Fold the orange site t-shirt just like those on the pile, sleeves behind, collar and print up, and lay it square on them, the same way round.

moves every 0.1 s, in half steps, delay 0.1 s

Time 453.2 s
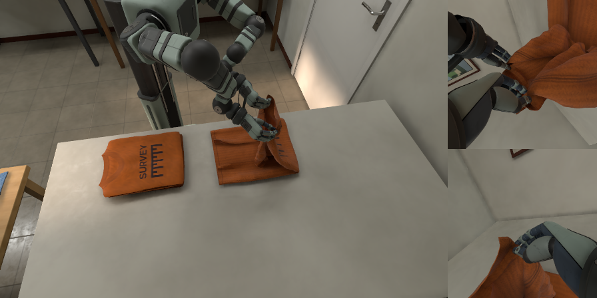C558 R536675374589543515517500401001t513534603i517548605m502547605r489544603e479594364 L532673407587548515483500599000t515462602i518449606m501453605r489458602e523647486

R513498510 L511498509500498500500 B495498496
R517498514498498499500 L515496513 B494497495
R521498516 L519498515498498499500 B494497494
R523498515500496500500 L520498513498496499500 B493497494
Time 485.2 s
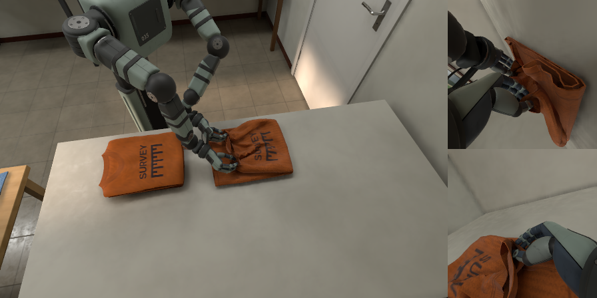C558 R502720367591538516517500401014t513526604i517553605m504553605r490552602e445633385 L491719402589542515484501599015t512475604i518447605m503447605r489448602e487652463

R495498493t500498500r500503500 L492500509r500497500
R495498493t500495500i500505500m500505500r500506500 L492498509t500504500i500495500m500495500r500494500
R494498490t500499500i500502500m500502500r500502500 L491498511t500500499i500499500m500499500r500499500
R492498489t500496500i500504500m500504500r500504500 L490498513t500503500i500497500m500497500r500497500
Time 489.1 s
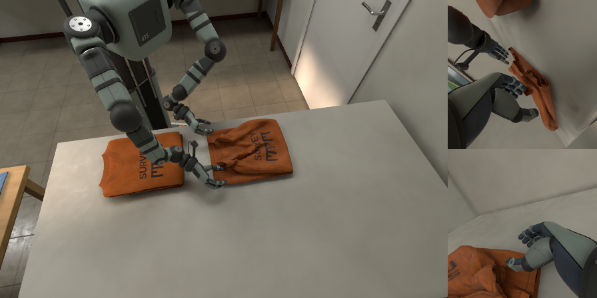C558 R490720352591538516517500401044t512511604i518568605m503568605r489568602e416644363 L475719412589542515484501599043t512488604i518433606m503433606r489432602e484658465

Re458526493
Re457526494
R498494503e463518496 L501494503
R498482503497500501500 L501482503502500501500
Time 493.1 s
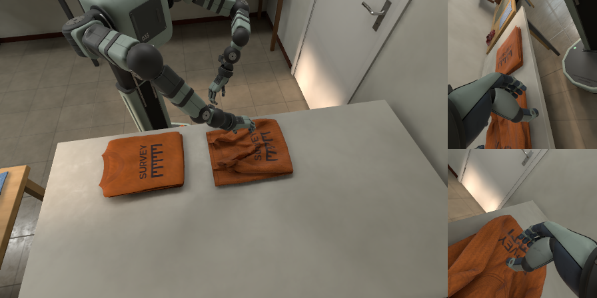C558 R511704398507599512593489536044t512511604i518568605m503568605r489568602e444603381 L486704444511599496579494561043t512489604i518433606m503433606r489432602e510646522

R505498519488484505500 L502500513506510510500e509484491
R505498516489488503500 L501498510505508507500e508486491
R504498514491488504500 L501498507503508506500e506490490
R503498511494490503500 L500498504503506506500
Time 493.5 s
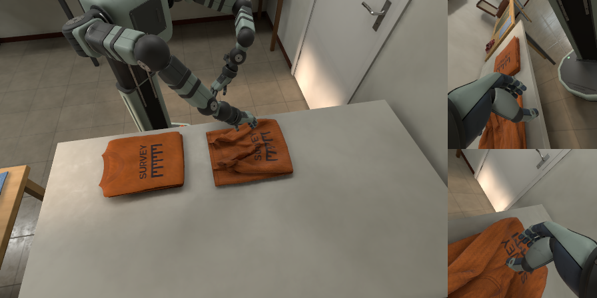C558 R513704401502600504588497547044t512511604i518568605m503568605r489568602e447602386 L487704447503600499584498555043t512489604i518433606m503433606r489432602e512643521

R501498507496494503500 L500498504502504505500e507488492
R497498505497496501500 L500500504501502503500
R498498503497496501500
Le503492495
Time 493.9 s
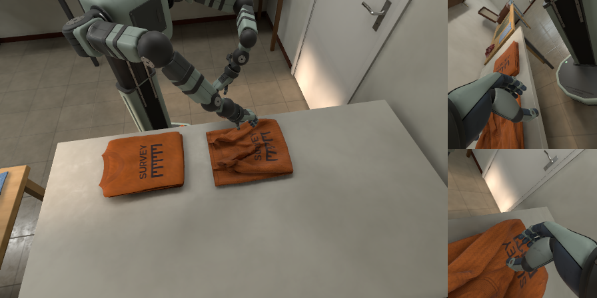C558 R513704403500600501586500551044t512511604i518568605m503568605r489568602e448602388 L487704448500600500585500553043t512489604i518433606m503433606r489432602e513642520

hold
hold
hold
hold
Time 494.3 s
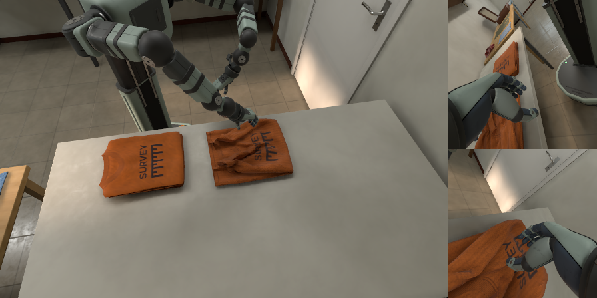C558 R513704403500600500585500552044t512511604i518568605m503568605r489568602e448602388 L487704448500600500585500553043t512489604i518433606m503433606r489432602e513640520

L497498501500502500500
R496498500 L496498500
L495498497
R497498498
hold
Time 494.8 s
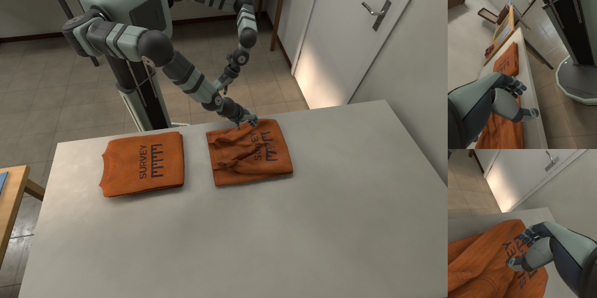C558 R513704403500600500585500552044t512511604i518568605m503568605r489568602e448602388 L487704447500600500586500552043t512489604i518433606m503433606r489432602e513640520

hold
hold
B503503497
B509510491
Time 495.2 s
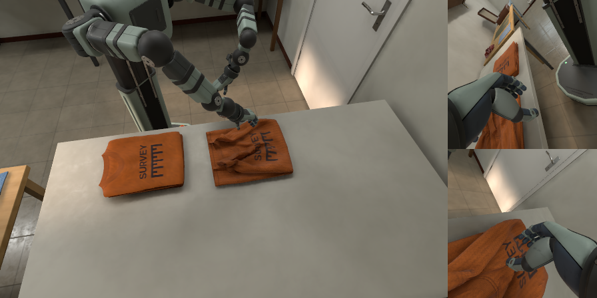C558 R513704403500600500586500552044t512511604i518568605m503568605r489568602e448602388 L487704447500600500586500552043t512489604i518433606m503433606r489432602e514640520

B517518484
B524526477
B531533470
B536538465
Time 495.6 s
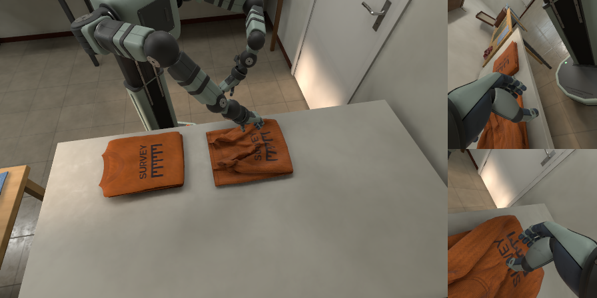C558 R522704398500600500589500546044t512511604i518568605m503568605r489568602e457602388 L499704444500600500589500546043t512489604i518433606m503433606r489432602e531640514

B540541462
B543545459
B544546457
B545546457
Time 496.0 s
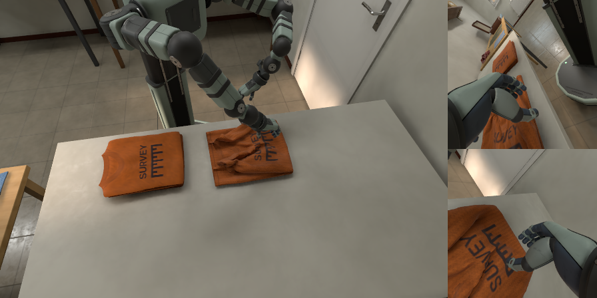C558 R538704388500600500594500534044t512511604i518568605m503568605r489568602e472602386 L522704437500600500594500534043t512489604i518433606m503433606r489432602e561640502

B544544458
B541542460
B537538464
B532533469
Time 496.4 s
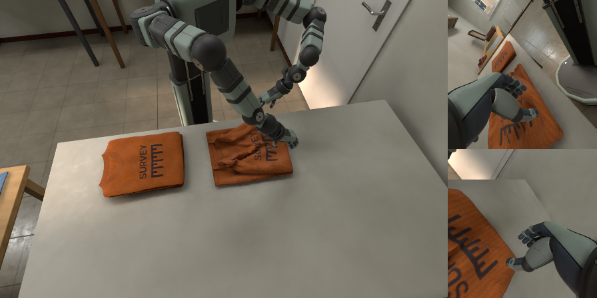C558 R553704376500600500597500522044t512511604i518568605m503568605r489568602e486602382 L542704426500600500598500522043t512489604i518433606m503433606r489432602e589640487

B526528475
B519521481
B511513488
hold
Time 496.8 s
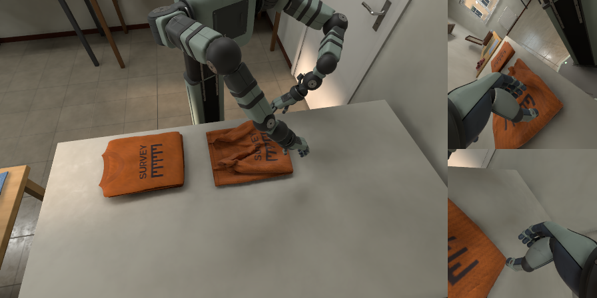C558 R559704369500600500599500516044t512511604i518568605m503568605r489568602e493601380 L552704420499600500599500516043t512489604i518433606m503433606r489432602e603640478

hold
hold
hold
hold
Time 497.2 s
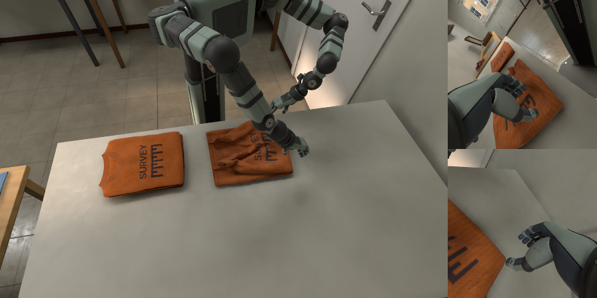C558 R558704369500600500599500516044t512511604i518568605m503568605r489568602e493602380 L551704421500600500599500516043t512489604i518433606m503433606r489432602e603640478

hold
hold
hold
hold
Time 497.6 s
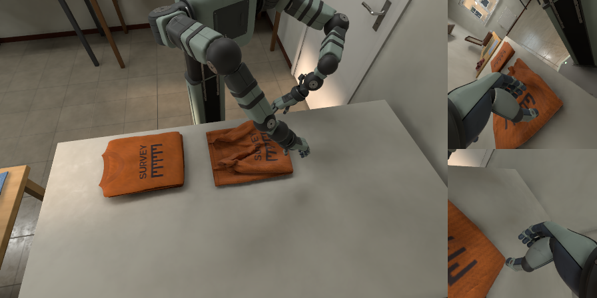C558 R559704369500600500599500516044t512511604i518568605m503568605r489568602e493602380 L552704420500600500599500516043t512489604i518433606m503433606r489432602e603640478

R497502501 L497502501
R497506501 L499506502
R500512500 L500510500
R500516500 L500514500
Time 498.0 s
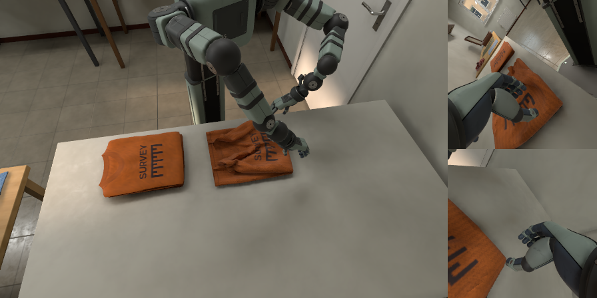C558 R559706369500600500599500516044t512511604i518568605m503568605r489568602e493603380 L552705420500600500599500516043t512489604i518433606m503433606r489432602e602641478

R499520502 L499520502
R500524500 L501524503
R500528500 L502526501
R500528500 L502528501
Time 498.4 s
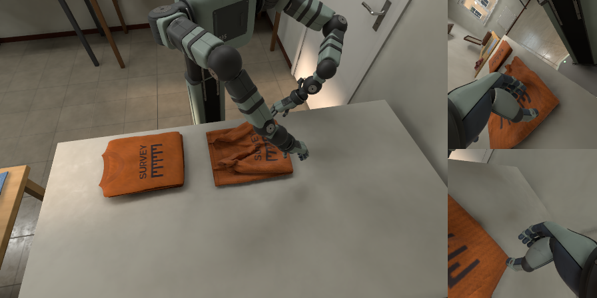C558 R560711369500600500599500516044t512511604i518568605m503568605r489568602e494609380 L552711420500600500599500516043t512489604i518433606m503433606r489432602e602643478

R502530501 L502530501
R502532501 L500530500
R500532500 L500530500
R500530500 L502528501498498499500
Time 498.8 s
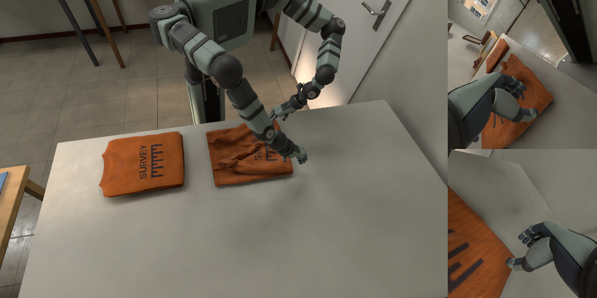C558 R560718369500600500599500516044t512511604i518568605m503568605r489568602e495616380 L553718420500600500599500516043t512489604i518433606m503433606r489432602e600645477

R502528501 L502526501e492516498
R500524500498498499500 L502524501e490516497
R500520500 L502520501
R499518502 L500516500
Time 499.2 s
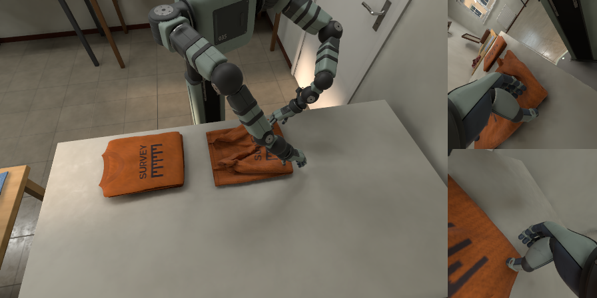C558 R561724369500600500599500517044t512511604i518568605m503568605r489568602e495623381 L554723420500600500599500517043t512489604i518433606m503433606r489432602e599648477

R497512501 L497510501501500498500
R497506501 L499506502
L499502502
hold
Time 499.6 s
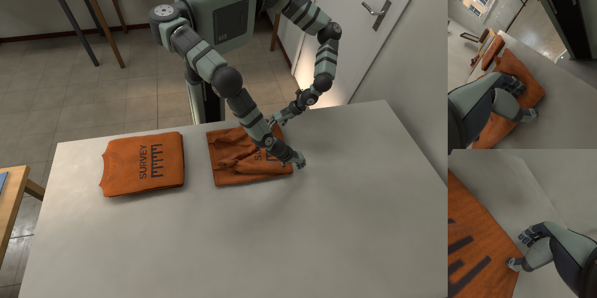C558 R561726369500600500599500517044t513511604i518568605m503568605r489568602e495625382 L554725420500600500599500517043t512489604i518433606m503433606r489432602e599648476

hold
R497500501 L497500501
R497504501 L497502501
R497506501 L497504501
R499504502t500501500 L499504502
R499504502 L499504502
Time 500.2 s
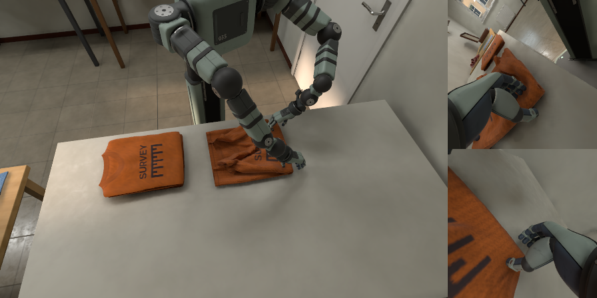C558 R561728369500600500599500517045t513511604i518568605m503568605r489568602e495627382 L554726420500600500599500517043t512489604i518433606m503433606r489432602e598649476

R497504501 L497504501
R497504501 L497506501
R497504501
R497504501 L497504501
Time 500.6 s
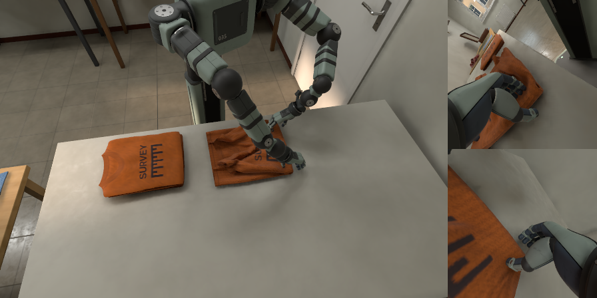C558 R561729369500600500599500517044t513511604i518568605m503568605r489568602e495628382 L554727420500600500599500517043t512489604i518433606m503433606r489432602e598649476

hold
R496504503
Rt500501501 L498502499
Lm500499499
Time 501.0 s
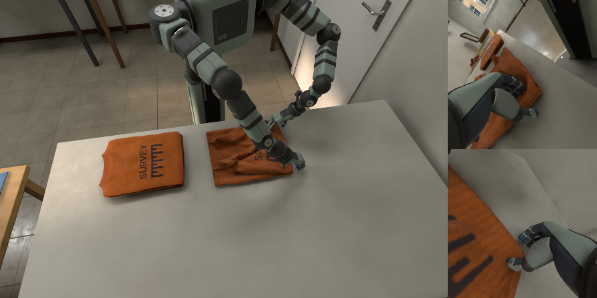C558 R561729369500600500599500517044t512511604i518568605m503568605r489568602e495628382 L554728420500600500599500517043t512489604i518433606m503433605r489432602e598649476

R497504501 L499504502
hold
Li500499499m501500500
Lm501500501
R497506501501500498500t500500499 L498504499
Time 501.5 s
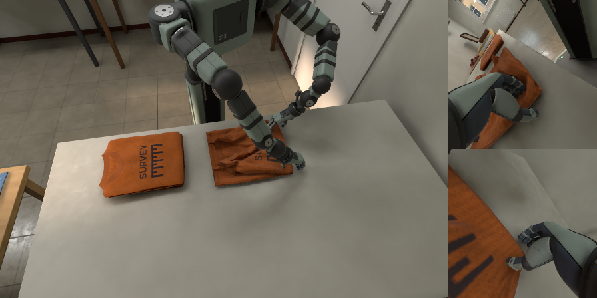C558 R561729369500600499599500517044t513511605i518568605m503568605r489568602e495629382 L554728420500600500599500517044t512489604i518432605m504432604r489432602e598649476

hold
Li500500501
Lm500499501r500499500
Lm499499501
hold
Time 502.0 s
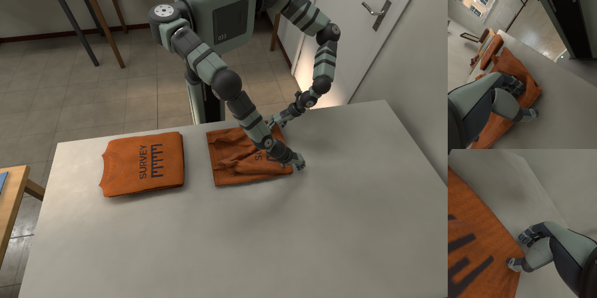C558 R561729369500600500599500517045t512510604i518568605m503568605r489568602e495629383 L554728420500600500599500517044t512489604i518433605m504433605r490432602e598649476

R495504502500500500500t500502500i500499500r500497500 L499504502500500500500t500498500i500501500m499500500r500503500
R495504502501500503500t500507500i500496500m500499500r500494500 L497504501498500503500t501492500i500504500m500502500r500506500
R496504500500500504500t500501500i500499500r500499500 L497504501500500504500t500498500i500501500m500501500r500503500
R497504501499500506500t501504500i500498500r500499500 L500502500500500504500t500501500i500501500r500499500
R497504501499500506500t501512499i500494499m500496500r500497500 L500502500499500506500t499500500r500501500
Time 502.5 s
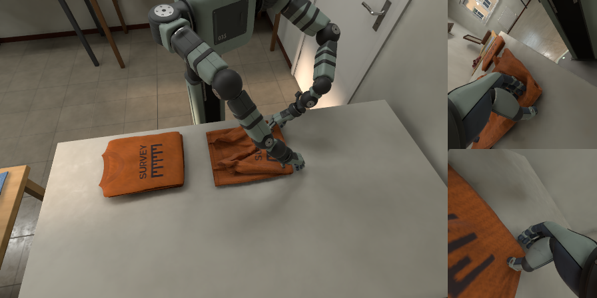C558 R561729369497600499598503517041t512513604i518566605m503567605r489565602e496629383 L554728420496600499599504516038t513485605i518434605m503434605r490435602e598650476

R496504500499500506500t500502500i500498500m500497500r500499500 L497504501499498506500t500499500i500502500m500502500r500501500
R496502503499500506500t500506500i500497500r500498500 L497504501500498504500t500499500r500501500
R496502503499500506500t500498501i500502501r500501500 L498502499499500506500i500502500m500502500
R497504501499500506500t500500501i500499500m500498500r500499500 L498502499499500506500t500498500i500503500m500502500r500502500
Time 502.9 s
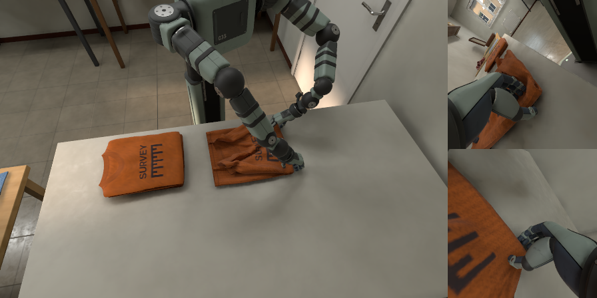C558 R560730369491600498598509517034t512517604i518562605m504564605r490563602e498628385 L553728420491600499598509517037t512485605i518436605m503436605r490436602e598650477

R496504500500500504500t501504500i500497500m500499500r500496500 L497504501499500506500t501494499m500501500r500505500
R495504502500500504500t500501500i500499500r500499500 L497504501499500506500t500499500i500501500r500501500
R495504502499500506500t500502500i500498500r500499500 L497502501500500504500t500495499i500503500m500501500r500502500
R495504502499500506500t501509499i500495499m500497500r500496500 L498502499498500503500t501489498i500507499m500503500r500504500
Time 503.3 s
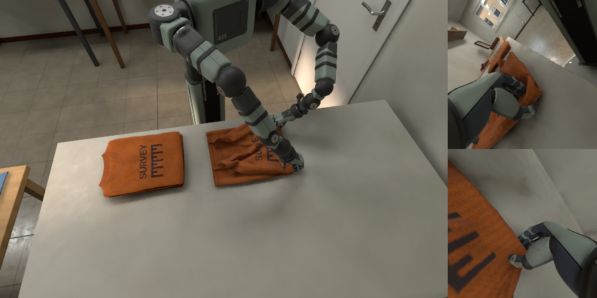C558 R560730368487599498598514517032t513518604i518561605m504563605r490561602e499628386 L553729420486599498598514517032t513482604i518437605m503437605r490438602e597651477

Rt501516496i500491498m500495499 L497504501499500502500t500500501i500502500m500502500r500501500
Rt502517496i500491498m500494499r500495500 L497504501t500497500i500503500r500503500
R495504502t501511497i500495499r500496500 L497504501t500492498i500506499m500503500r500504500
Rt500504499i500498500m500498500r500496500
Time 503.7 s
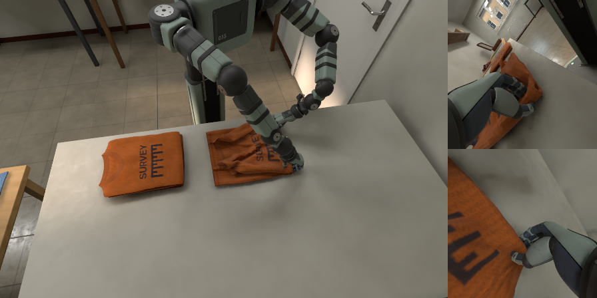C558 R560730368484599497597516517015t513528603i518553604m504558604r490557602e499628386 L553729420484599497597516517025t513477604i518440605m503440604r490441602e597651477

Rt500500501i500500501m500500501 Lt500495499r500504500
R497504501t500499501i500501501 L499506502t500501501i500503500r500503500
R497506501t500499501r500498500 Lt500503501i500502500
R496506500i500499500m500499500r500497500 Lt500503501r500503500
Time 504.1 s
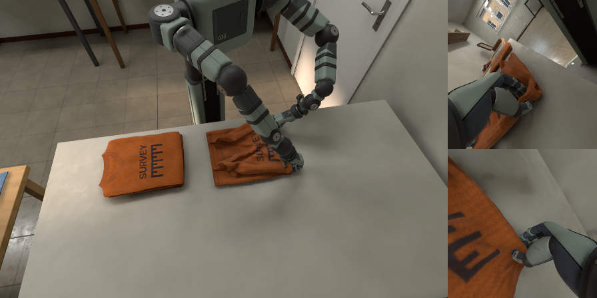C558 R560730368485599497597516517016t513527603i518555605m504557605r489554602e499628386 L552729420484599497597516516018t513473603i518442605m504442604r490444602e597651477

R493506501t500499501i500499500
R491506500t500498501r500499500 L497504501t500501500i500501500r500502500
R491504500t500496501i500501500m500501500r500502500 Lt500502500r500499500
Rt500494501i500503500r500506500 L497506501t500504501i500499501m500499501r500496499
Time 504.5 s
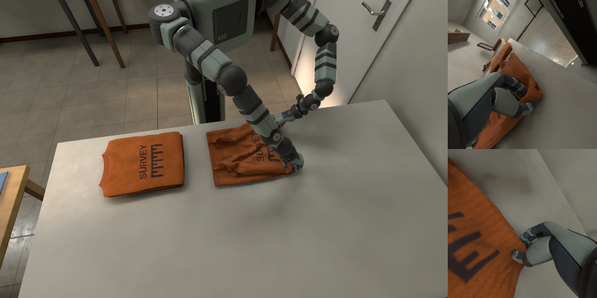C558 R560730368485599497597516517016t513527604i518554605m504557605r489552603e499628386 L552729420484599497597516517021t513476604i518443605m504442604r490446603e597651477

Rt500494501i500504500m500502500r500506500
Rt500494500 Lt500503500r500496500
R493506501t500494500i500501500 L499504502
Rt500494501 Lt500502500r500499500
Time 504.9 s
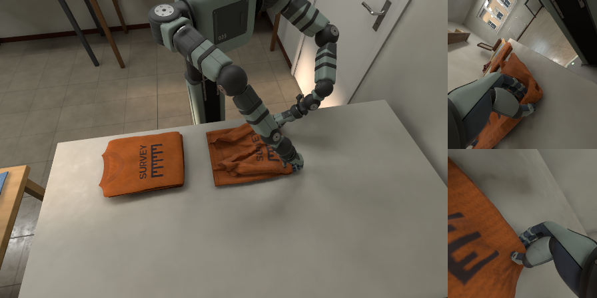C558 R560730368485599497597516517023t512523604i518558605m504559605r489558603e499628386 L552729420484599497597516517024t513479604i518443605m504442605r490442602e597651477

L496504503
R491504500t500497501r500498500 L495506502t500499500i500501500r500503500
Rt501509498i500494498m500497499r500495500 L495504502t501491499i500505499m500502500r500506500
R491506500t502521494i499488497m500494499 Lt501484496i500509498m500504499r500506500
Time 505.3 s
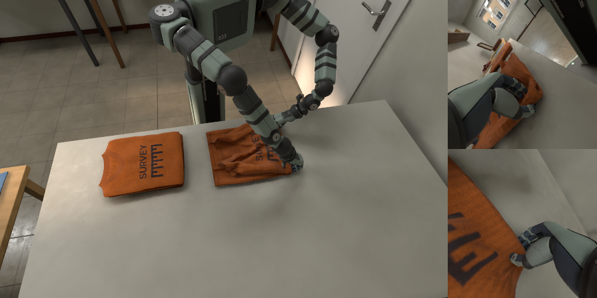C558 R559730368484599497597516517023t512522604i518557605m504558605r489557603e499628386 L552729420484599497597516517022t513478604i518444605m504443605r490444602e597651477

Rt503527490i499485496m500492498 Lt502482495i500511497m500505499r500505500
Rt503522491r500497499 Lt501489497i500509498r500504500
R496506503t502512495i500493498r500496499 L499506502t500498500i500505499m500502500
R495506502t501507498i500494499m500498500r500496500 L499506502t500498500r500503500
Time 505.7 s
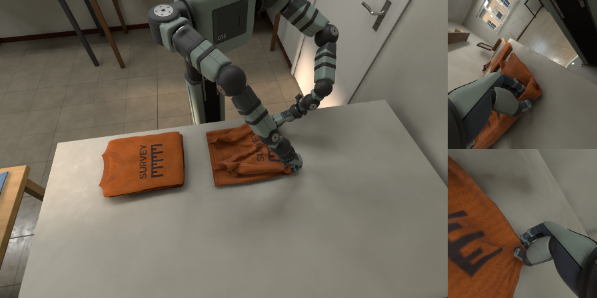C558 R559730368485599497597516517004t513534601i517550603m503552603r489553602e499628386 L551729420484599497597516516008t513468602i518448605m504447604r490449602e597651476

Rt501505499i500496499 Lt500499500r500503500
R494506503t500502501i500497500m500499501r500497500 L496506503t500501501i499503500
R492506502t500500501i500498500r500497500 Lt500502501i499502500
Lt500498499i500504499m500501500
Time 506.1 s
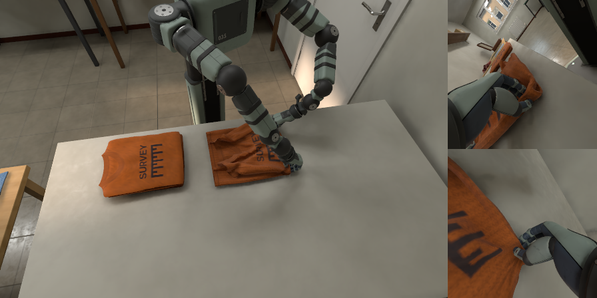C558 R559730368485599497597515517005t513533602i517550604m503552605r489550603e499627385 L551729420484599497597516516010t513470603i517449605m504447604r490451602e597651476

R490506501r500497499 L497504501t500493498i500506498m500502500r500502500
Rt500498501i500499500 Lt500494498i500505499
Rt500497501
R490504501t500506498i500494498m500497499 L496504503t502486495i499510497m500504499
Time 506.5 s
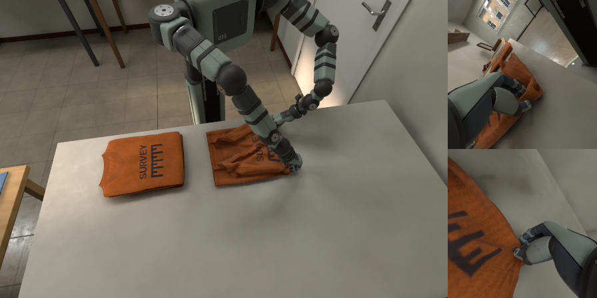C558 R558730368485599497597515517006t514532603i517550605m503552605r489548602e499627385 L551729420484599497597516516008t513469603i518450605m504448604r490452603e597651476

R488504500t502519491i500486494m500493497 L495504502t504474487i499517493m500508497
R488504500t504531482i499480491m500489496 L493504501t505468481i499521490m500510496r500502499
R488504500t504530482i499480491m501490496 L493504501t505469481i499522489m500510496
R488504500r501498500 L492504502r500502500
